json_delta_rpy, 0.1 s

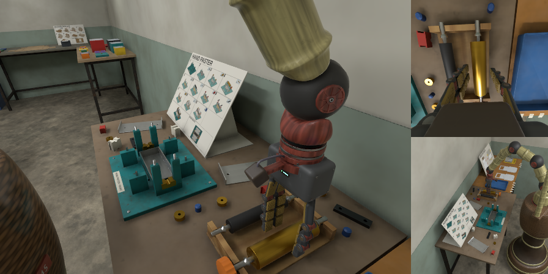R 644 32 58, 0 -1 -100, 39 -92 1, 56. Base. Camera 484 -253 433, 5 87 -49, 100 -7 -3

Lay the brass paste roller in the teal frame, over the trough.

{"arm": {"position": {"x": 0.1, "y": -0.3, "z": -3.6}}}
